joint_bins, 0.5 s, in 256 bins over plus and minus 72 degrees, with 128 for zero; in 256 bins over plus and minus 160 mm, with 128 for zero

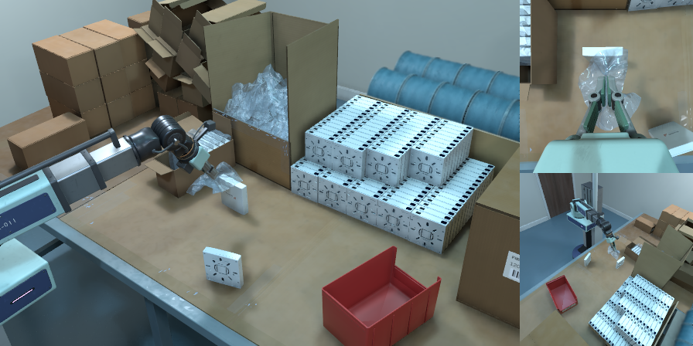R joints -72 98 75 75 10 -66 162, 242 701 179, 2 56 -83, 100 -3 0, 2. Torso joints 589. Camera 1236 -220 1071, -55 62 -56, 77 64 -5

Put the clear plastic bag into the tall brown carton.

123 135 166 166 130 123 124 11 128
